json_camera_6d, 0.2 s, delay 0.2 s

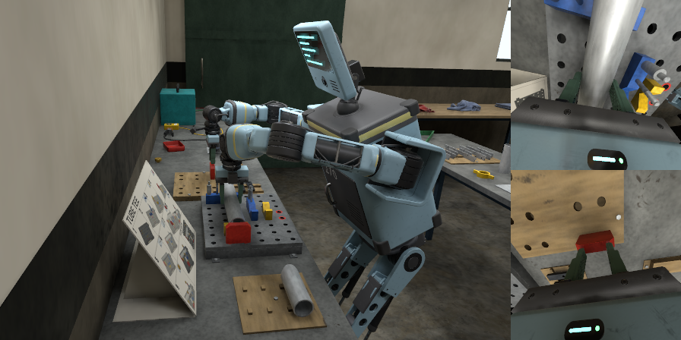R -195 -48 1782, -4 94 33, -22 -32 92, 38. L -86 106 1384, -4 94 33, 99 -2 17, 50. Base. Camera 649, 4 -94 -33
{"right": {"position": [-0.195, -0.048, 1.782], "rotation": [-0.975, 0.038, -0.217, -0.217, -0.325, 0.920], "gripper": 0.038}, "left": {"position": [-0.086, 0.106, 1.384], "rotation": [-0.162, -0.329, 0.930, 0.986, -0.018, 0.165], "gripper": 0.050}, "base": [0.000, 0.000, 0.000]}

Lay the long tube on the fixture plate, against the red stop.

{"right": {"position": [-0.195, -0.048, 1.782], "rotation": [-0.976, 0.037, -0.217, -0.217, -0.325, 0.921], "gripper": 0.038}, "left": {"position": [-0.084, 0.106, 1.377], "rotation": [-0.162, -0.325, 0.932, 0.986, -0.017, 0.166], "gripper": 0.041}, "base": [0.000, 0.000, 0.000]}
